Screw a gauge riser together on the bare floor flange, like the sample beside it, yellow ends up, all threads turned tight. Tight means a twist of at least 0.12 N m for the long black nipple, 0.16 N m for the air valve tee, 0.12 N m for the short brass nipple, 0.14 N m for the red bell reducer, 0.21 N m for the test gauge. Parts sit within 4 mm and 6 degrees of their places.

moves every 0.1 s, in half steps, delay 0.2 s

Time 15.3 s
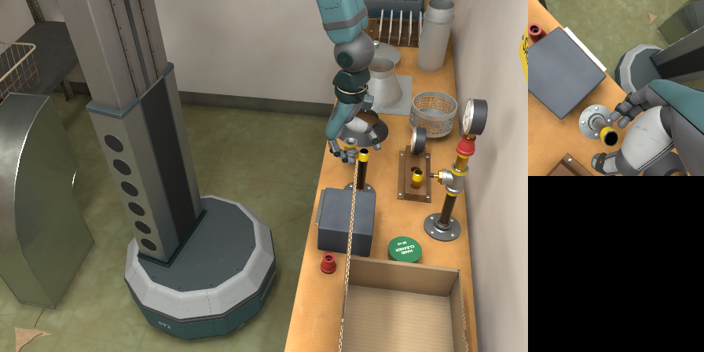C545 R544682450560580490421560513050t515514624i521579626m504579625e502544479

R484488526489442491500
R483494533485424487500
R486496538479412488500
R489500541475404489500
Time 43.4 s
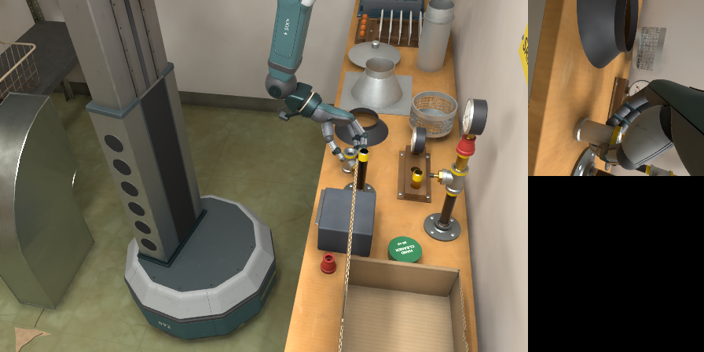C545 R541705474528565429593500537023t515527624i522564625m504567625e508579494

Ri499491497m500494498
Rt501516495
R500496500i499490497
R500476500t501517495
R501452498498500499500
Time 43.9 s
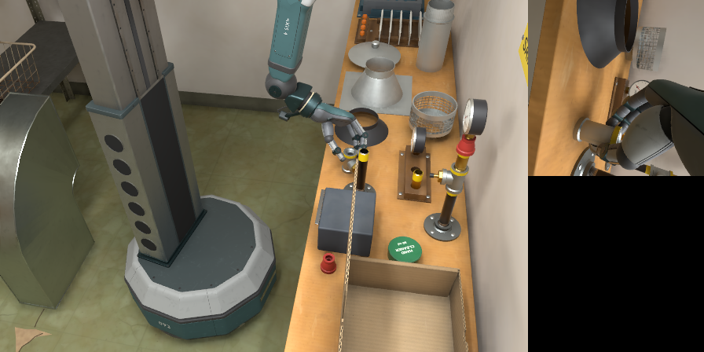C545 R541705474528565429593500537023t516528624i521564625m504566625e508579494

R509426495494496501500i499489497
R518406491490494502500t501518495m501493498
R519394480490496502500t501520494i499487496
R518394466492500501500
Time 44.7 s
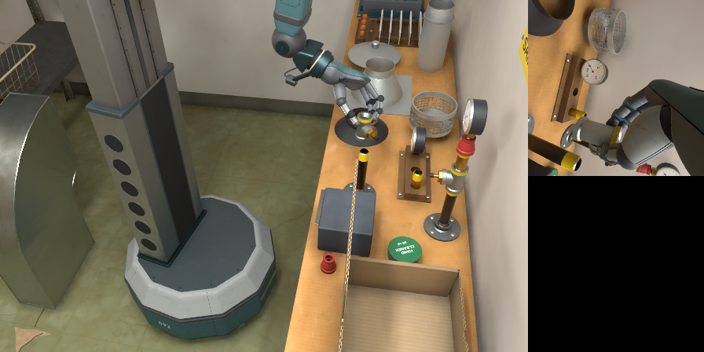C545 R546671465527561425593504537023t516528624i521564625m504567626e509548491

R492498447508516496500
R495518472503508500500
R498516490
R500506497
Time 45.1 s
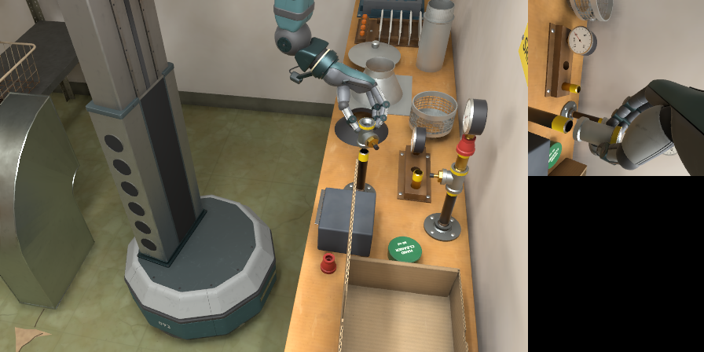C545 R545667452518565426597500524023t516528624i521564625m504567625e504541484

hold
hold
R499502502498500499500
R499504504497500497500
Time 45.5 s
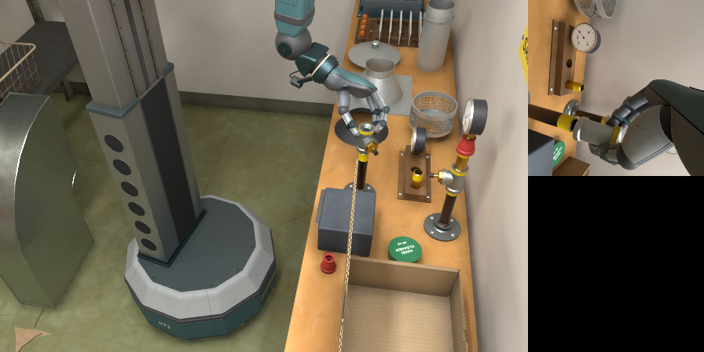C545 R544668451518565426597500524023t516528624i521564625m504567625e504543483

R502506504
R502506501
R500506500500500500500
R500506500
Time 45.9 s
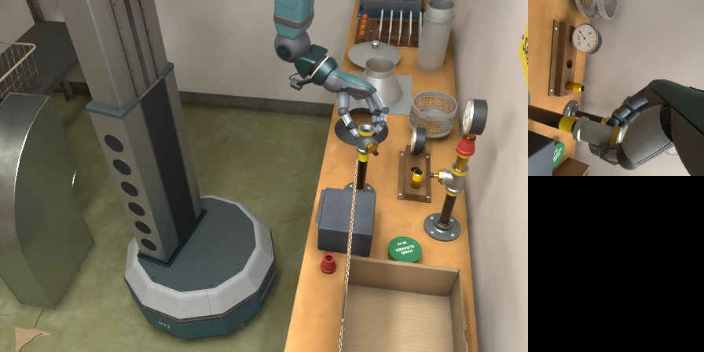C545 R545670452519564425597499524023t516528624i521564625m504567625e505545483

R500504500
R499504502
R499506502
R500506500
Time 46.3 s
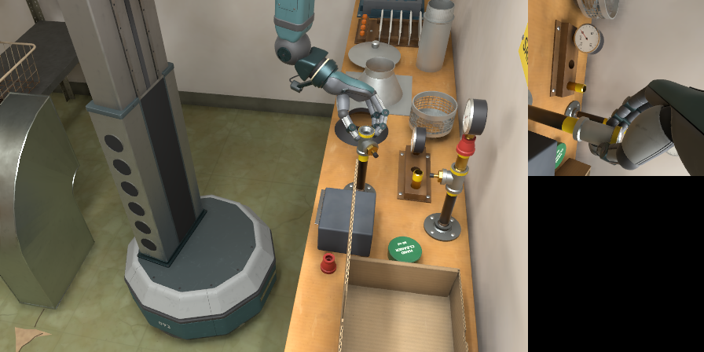C545 R545671452519564425597499524023t516528624i521564625m504567625e505546483

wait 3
Rt500514496i500491497m500494498
Rt500505499i500497499m500498499
Rt500499500i500501500m500501500
Rt500497500i500503500m500503500
Rt500495500i500505500m500505500
Rt500483500i500518500m500517500
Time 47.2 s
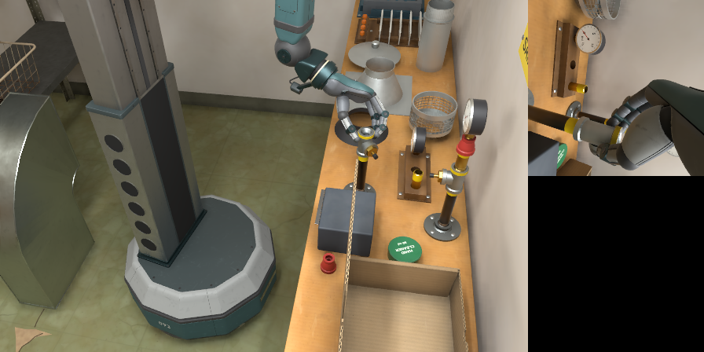C545 R545672452519564425597499524025t515527624i521565625m504567626e505547483

Rt500482500i500519500m500517500
hold
Rt500494500
Ri500501500
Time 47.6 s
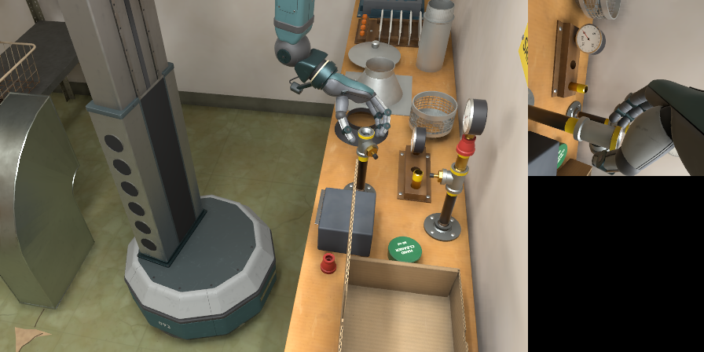C545 R545672452519564425597499524054t515513624i521581626m504582626e505547483

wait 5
R500498500
R501496496502502501500
R507490480510508503500
R515480463522514505500
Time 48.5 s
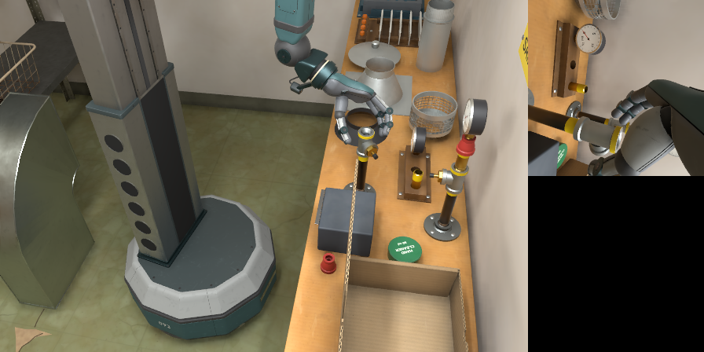C545 R545672452519564425597499524065t515507624i521586625m504587626e505547483

R530476458535524505500
R546476458547534500500
R555484462556546495500
R558492471561554489500
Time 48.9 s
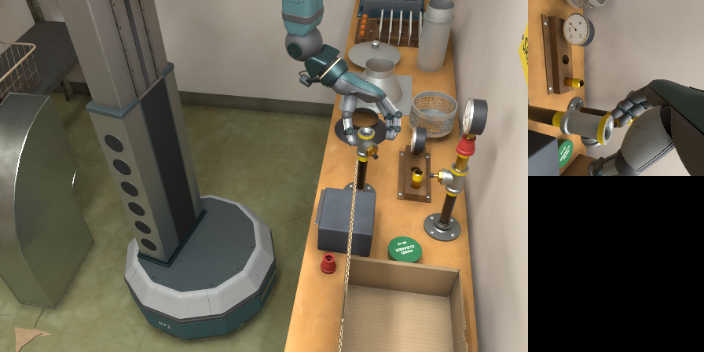C545 R548669446509575435599499514065t515507624i521586625m504587626e503540481

R551506483560558485500
R536520491554560482500
R514530499544554482500
R499532502533544483500
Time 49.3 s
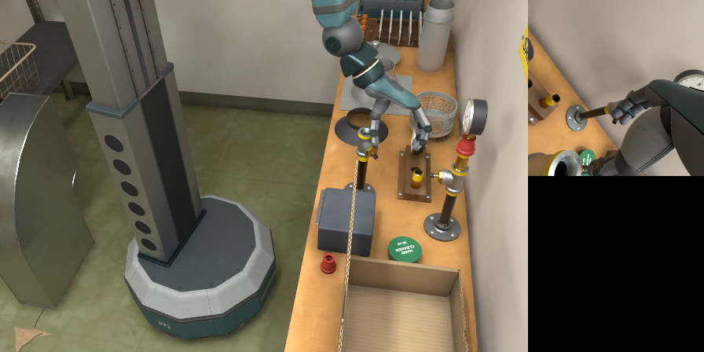C545 R559668440498596472596495473065t515507624i521586625m504587626e501538480

R488522493517528488500
R481508479507514495500
R462502471501510498500
R442502473500510500500t499500500
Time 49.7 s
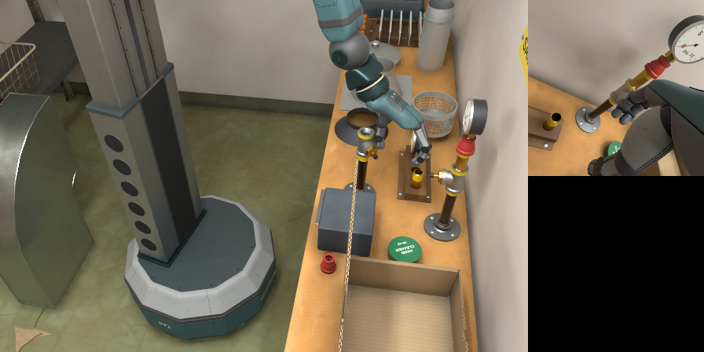C545 R560674441504600497582495442064t516507625i521586625m504587626e501544478

R434500492500508500500
R438500518
R454500545499498502500
R476502563499492502500
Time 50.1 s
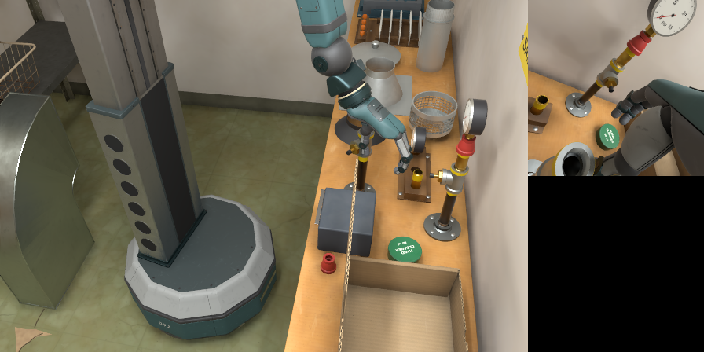C545 R550674436504600497577495436063t516508625i521586625m504587626e498541474

R506500568500488500500t500498500
R532500561500486500500
R552502544500486500500
R566502524500488500500
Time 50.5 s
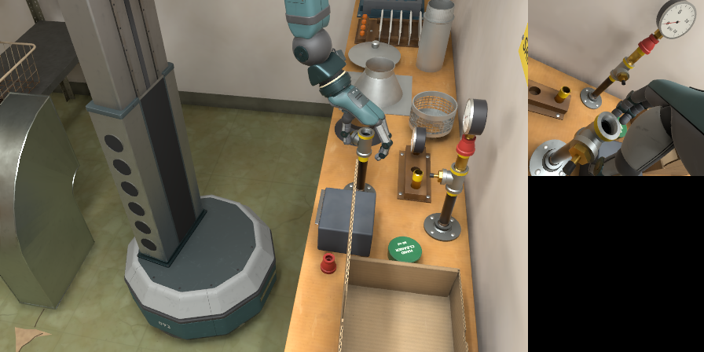C545 R544674448504600497580495440064t514508625i521586625m504587626e499538477

R566500495
R557500466500500500500t501501500
R535500446500506500500
R511500434501510498500t501502500
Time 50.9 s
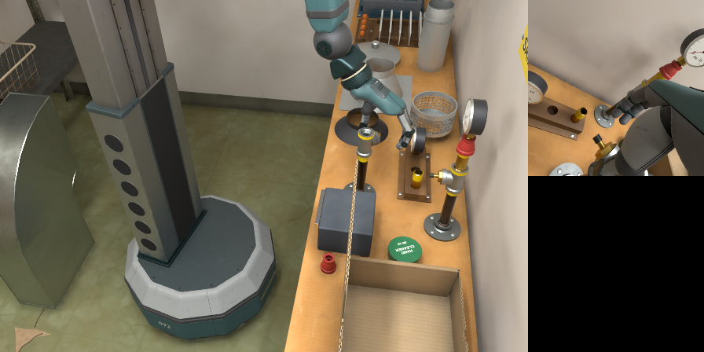C545 R557675453504600497585495447066t514505624i521586625m504587626e503540482

R481500435500512500500
R458500444500512500500t500502500
R440498466498512499500
R431500492498510499500t498501499
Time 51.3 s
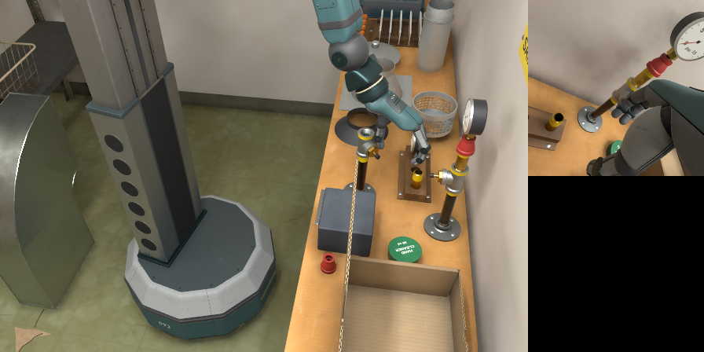C545 R560675440504600497581496442065t517507624i521586625m504587626e501544478

R438502521500504500500
R451500543
R477500559500492500500t499498500
R503502568499488502500t499497500
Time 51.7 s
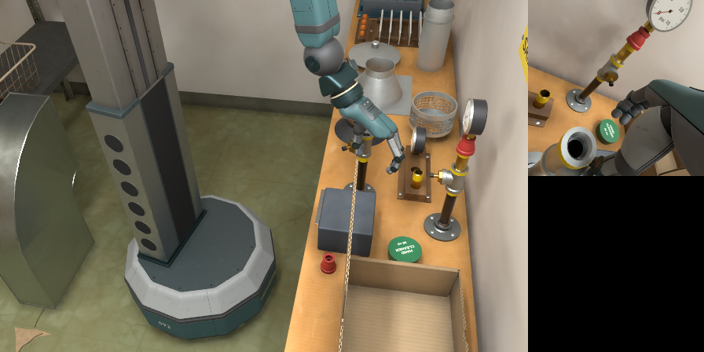C545 R547675438504600497577495436062t515510624i521586625m504587626e497541474

R531500562502486501500
R551500548502486501500t501498501
R565500523500490500500
R568502497500494500500t502500501
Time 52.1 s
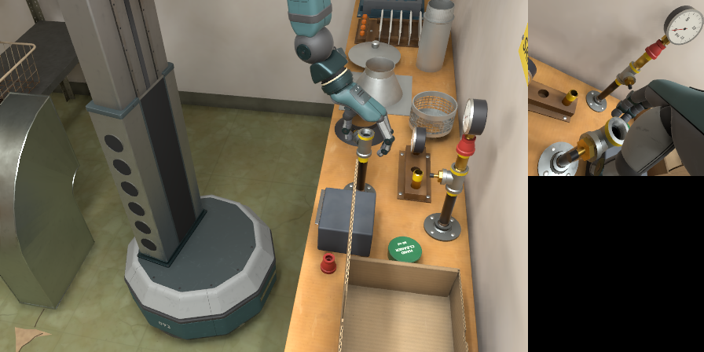C545 R546675451504600497581495442064t513507624i521586625m504587626e501538479

R557500466500500500500
R536500447500504500500
R510500435498510499500t501502500
R483502433498512499500t500503500
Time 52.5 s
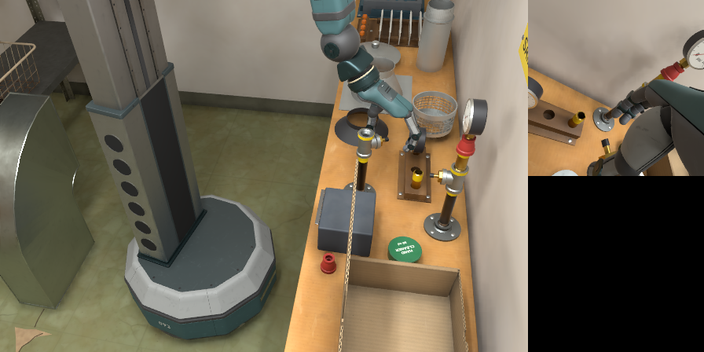C545 R559675451504600497584496446067t515505625i521586625m504587626e504542482

R460500445500512500500
R441500464500512500500
R434500492500510500500t498500500
R435500519
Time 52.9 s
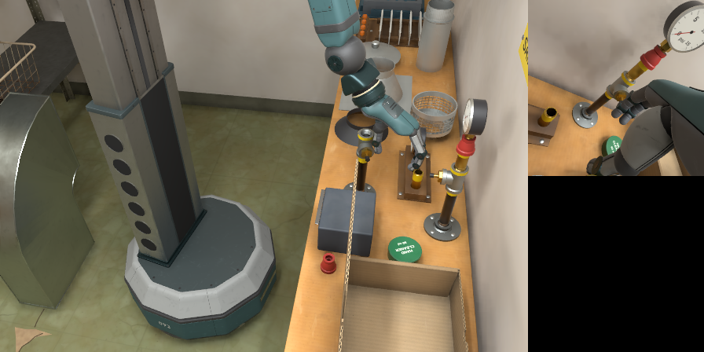C545 R557675438504600497580495440064t517508625i521586625m504587626e500544476

R451500543500498500500t498499499
R473500561500494500500t499498499
R502502567500488500500
R530502564500486500500t501497500
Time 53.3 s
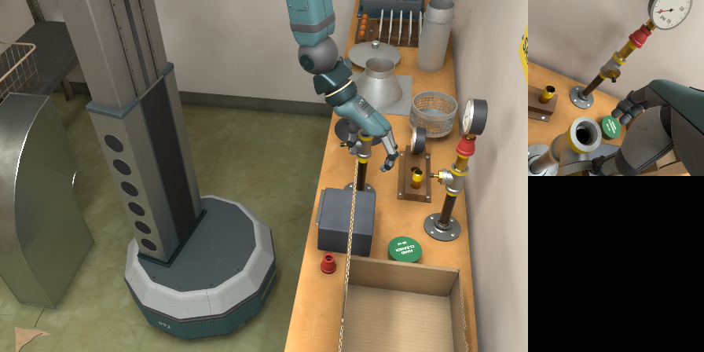C545 R545675440504600497577495437062t514510625i521586625m504587626e497540474

R552500546500486500500
R566500524500488500500t502499500
R566500495
R557500469t502501501
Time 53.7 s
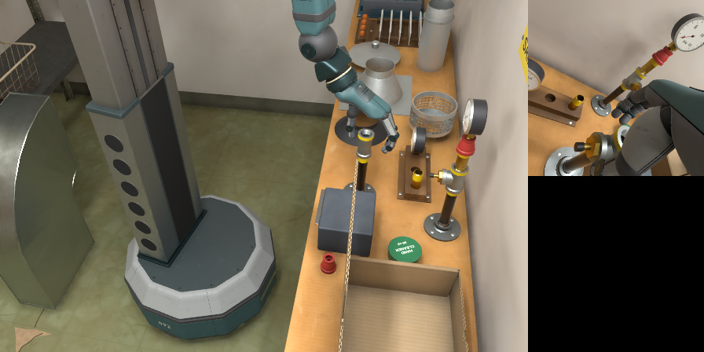C545 R549675453504600497583495444066t513506624i521586625m504587626e502539480

R538500448500506500500t502502501
R514500433500510500500t501503501
R483502433500512500500t500504500
R459500443498512499500t498503500
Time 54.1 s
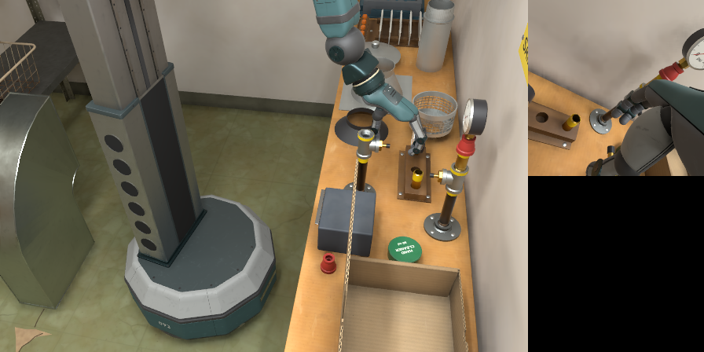C545 R561675448504600497584495445067t516504624i521586625m504587626e503544481

R440500466498512499500
R434500489500510500500t497500500
R444500508
R461502519
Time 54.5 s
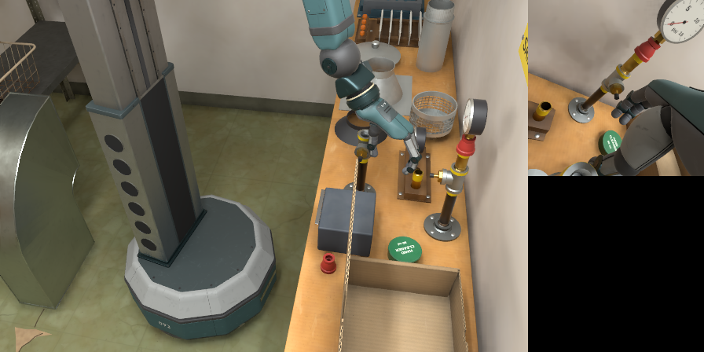C545 R554676436504600497578495438062t517509625i521586625m504587626e499544475

R478500520t499498500
R489500517t499497499
Rt500497499
hold
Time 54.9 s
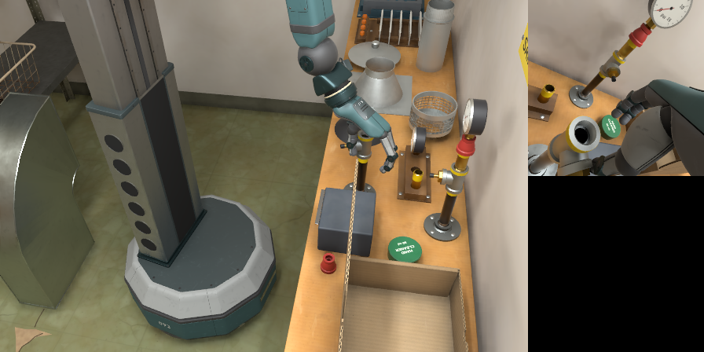C545 R545676439504600497577495436062t514510625i521586625m504587626e497541474

Rt501497500
hold
R499500504
R496500515500498500500t502498500
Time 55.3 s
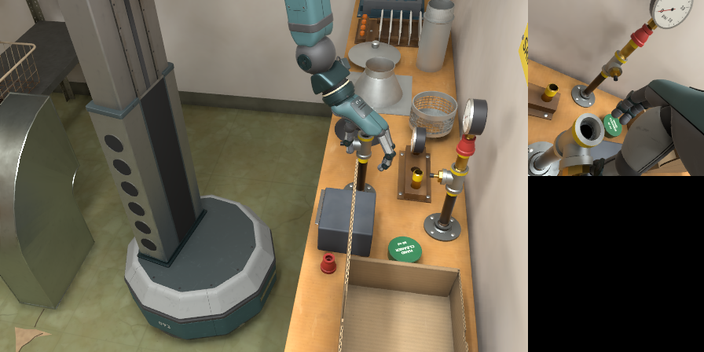C545 R544676440504600497577495436064t514508624i521586625m504587626e497541474

R494500526500496500500
R501500545500492500500
R514500558500490500500t502499501
R536500554500488500500t502500501
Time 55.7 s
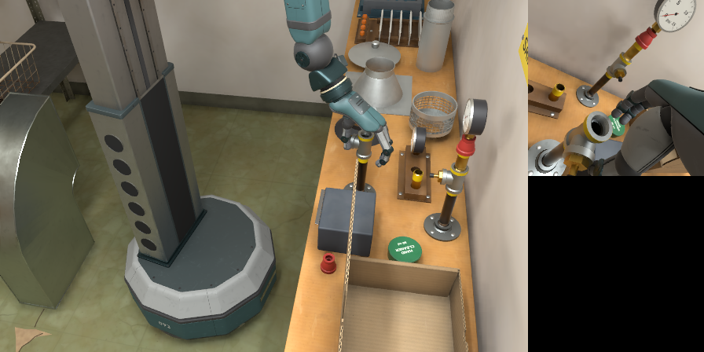C545 R544676444504600497578495438065t514506624i521586625m504587626e498540475

R553500539500488500500
R562500516500490500500t502503500
R563500490t501505500
R552500465
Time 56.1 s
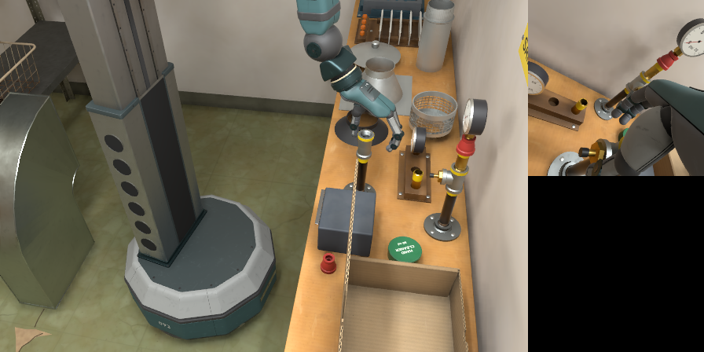C545 R552676454504600497584495446068t516503625i521586625m504587626e502540481

R538500448500504500500t497506500
R510502438500508500500t495505500
R486500436498512499500
R465500445498512499500t496502500
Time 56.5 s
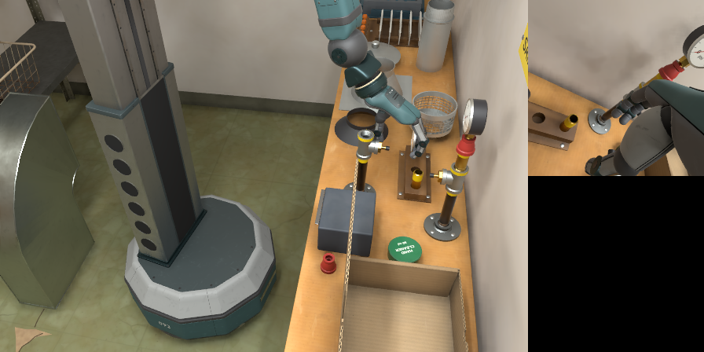C545 R562676446504600498583496445064t518507625i521586625m504587626e503544481

R448500459500512500500
R438500484500510500500t497499500
R437500507500506500500
R447500532t498497500
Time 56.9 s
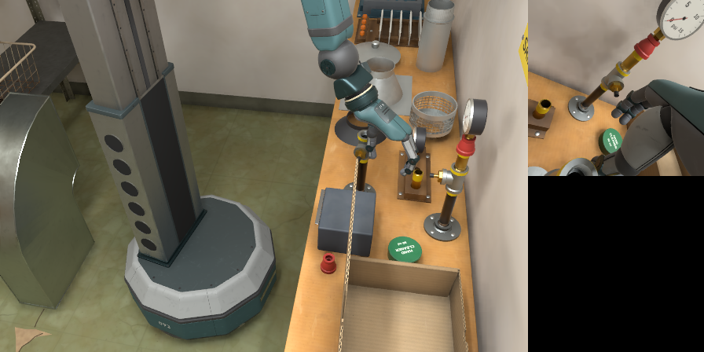C545 R555676436504600497578495438061t515511625i521586625m504587626e499545475

R463500550500496500500t499496500
R488500561499490502500
R510502563500488500500t501496499
R535502555500488500500t502497499
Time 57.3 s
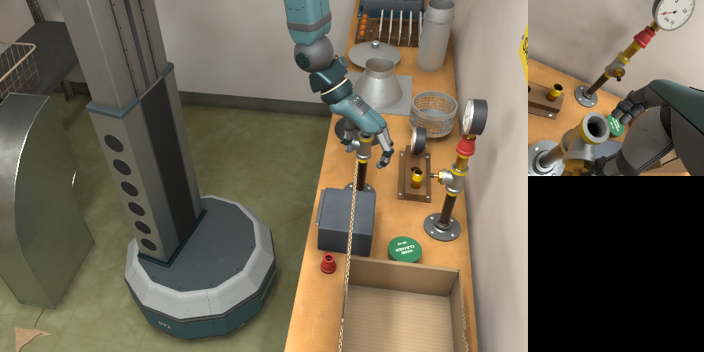C545 R543676444504600497578495438062t512509625i521586625m504587626e498540474

R552502541500488500500t503497500
R563500518500490500500t504499500
R565500494
R553500468t503502500
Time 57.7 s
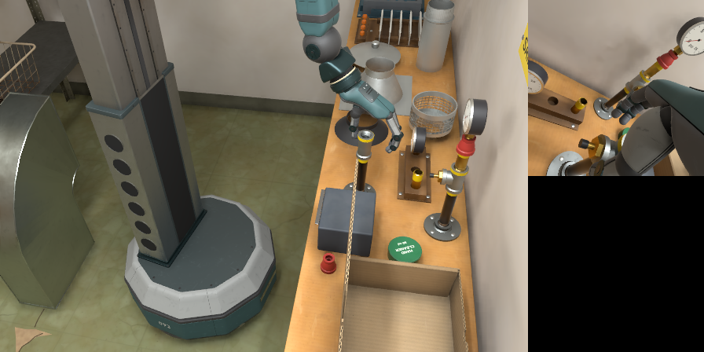C545 R552676454504600497584495446067t513504624i521586625m504587626e502540481

R537500450500504500500t502504500
R513500441500508500500
R490500437500512500500t499504501
R465500445500512500500t498504501
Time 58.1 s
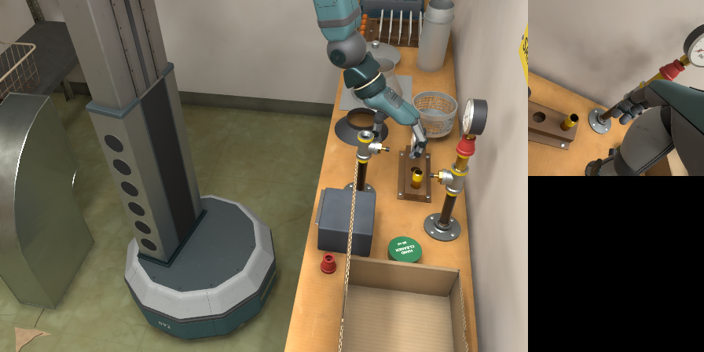C545 R562677446504600497583495445067t518505624i521586625m504587626e503545481

R446500458500512500500t497503501
R437500482498510499500t496501500
R438502503498506499500
R452500520t497497500
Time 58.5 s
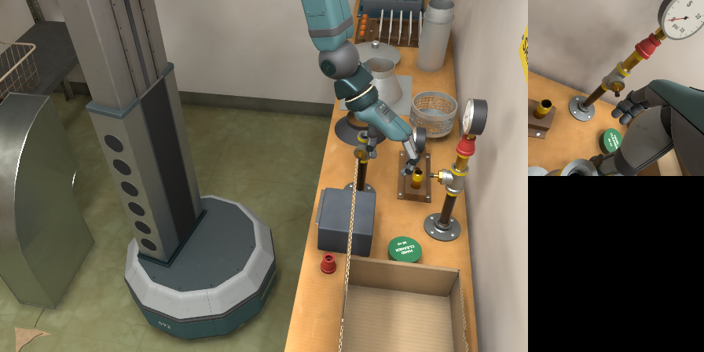C545 R553677436504600497578495437061t517510625i521586625m504587626e499545475

R467502530t498494500
R480502527502498501500t500491500
R489502522t502489500
R494502516t503488499
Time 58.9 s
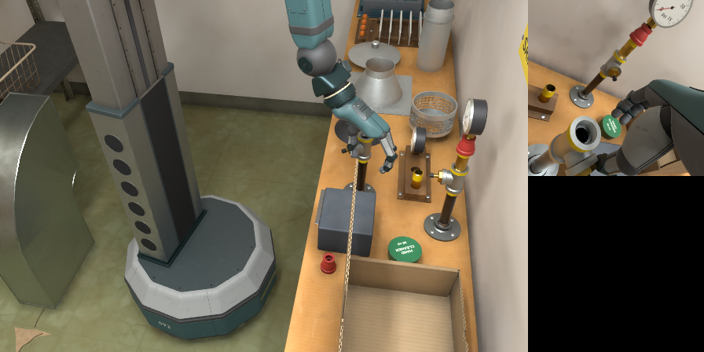C545 R545676439505600496577494436056t512515625i521586625m504587626e497542473

R495502509t505486499
R494502498t507485499
R492502488500502500500t508485500
R497500479500504500500t507490500
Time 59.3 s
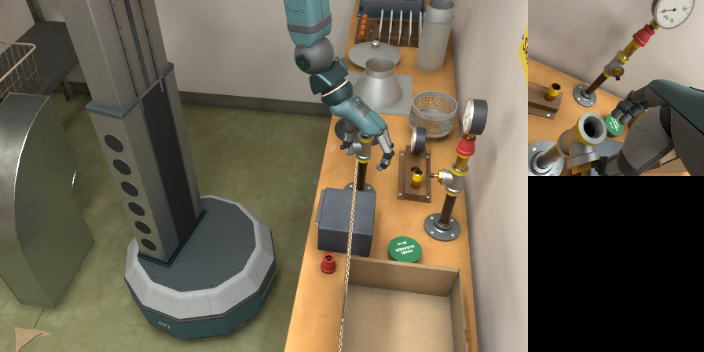C545 R544676441504600497577495437060t510512624i521586625m504587626e498541474

R499500476500504500500t505495500
R501500483t501502500
R501500493t498507501
Rt497508501
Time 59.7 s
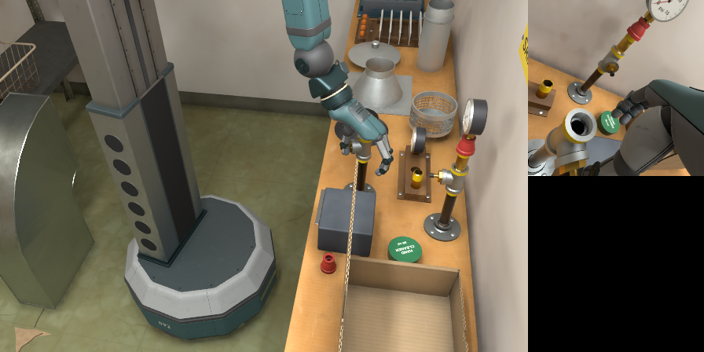C545 R543677437504600497576495435073t519499624i521586625m504587626e496542472

hold
R500496500t498503500
R500478497
R504456498499498502500
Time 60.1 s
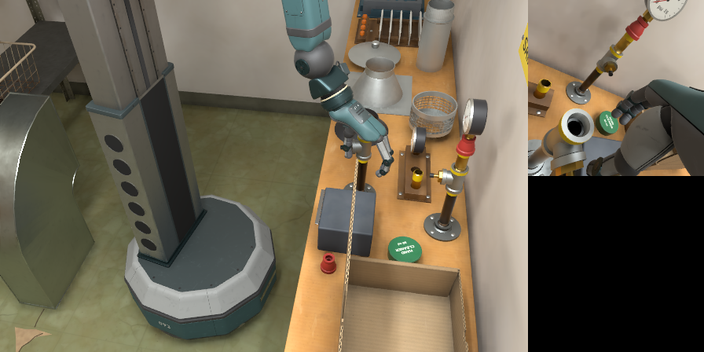C545 R543677437504600496576495435065t516506625i521586625m504587626e496542472

R521438509493484505500
R541434526484468510500
R566460549472446515500
R580494567462432518500t500505500i500495500m500494500
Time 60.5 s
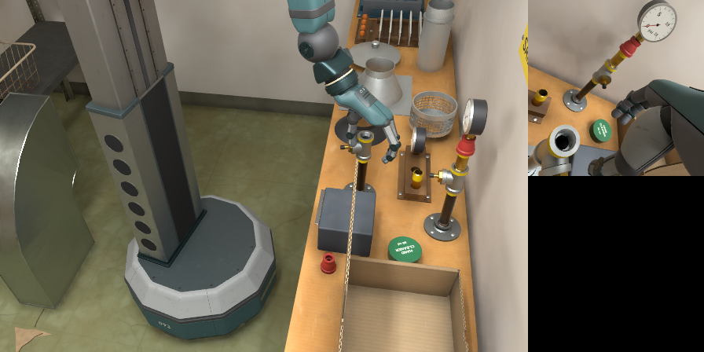C545 R546666438502600492581494442064t515507625i521586625m504587626e496534474

R577526570459432515500t500510500m500490500
R567548569460438511500i500495500m500495500
R556576570458442507500t500503500i500495500m500495500
R547596568456444503500t500502500i500495500
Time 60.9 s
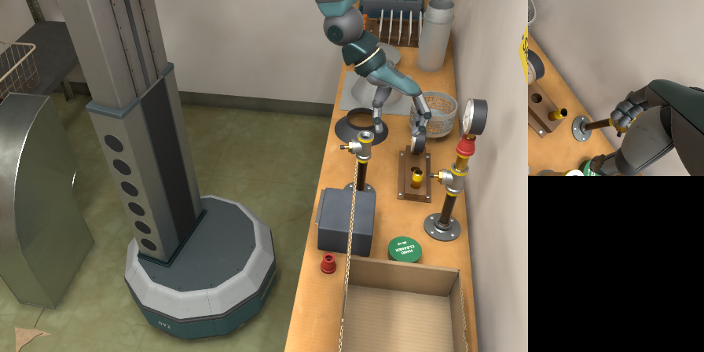C545 R562667450500594465599495488053t515513625i521582625m504580626e503534484

R537602552460454498500t500503499m500497499
R527598533469468497500t500502500m500499500
R518574507483484499500t501506499i500495499m500497499
R510548488494498498500t500499500i500499500m501500500
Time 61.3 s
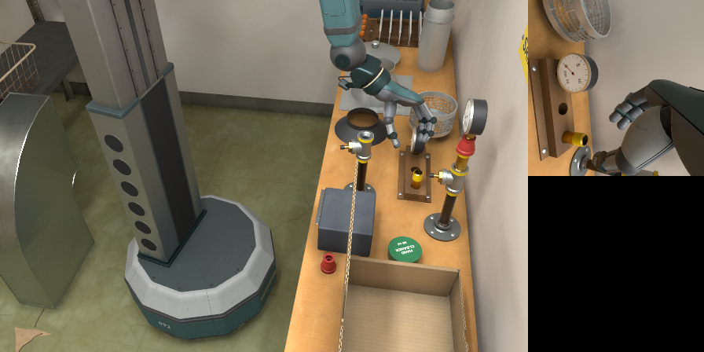C545 R572686461516579441597500526044t515518624i521577625m504576625e510555492

R506522487i500501500m500501500
R501508496m500501500
hold
hold
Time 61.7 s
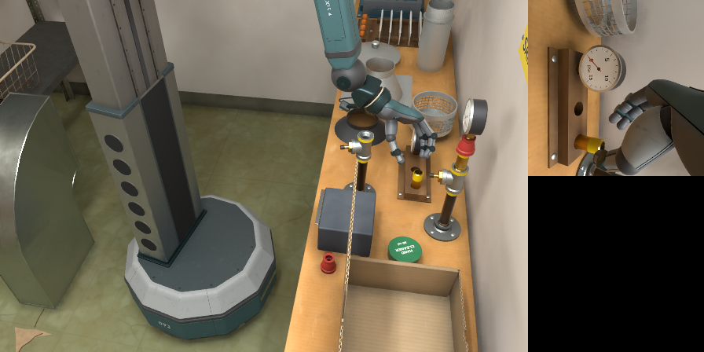C545 R574695459519576438596500529043t515518624i521576625m504576625e510569493

R502510491500502500500
R505522481
R506528477500504500500
R506526477500504500500
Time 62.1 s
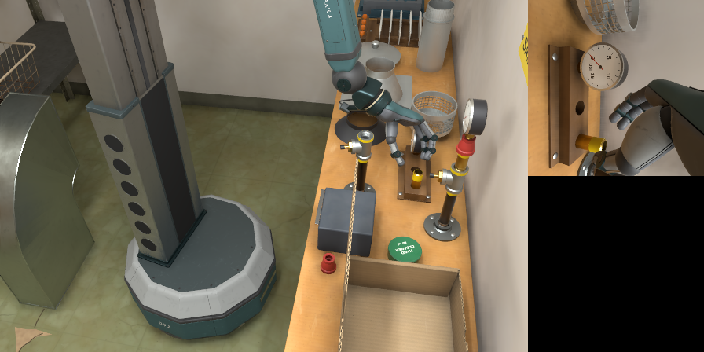C545 R574696458519576437596500529044t515517624i521576625m504576625e509571493

R505522481
R504518485500502500500t500505500i500495500m500496500
R502512491
R502506494t500505500m500496500
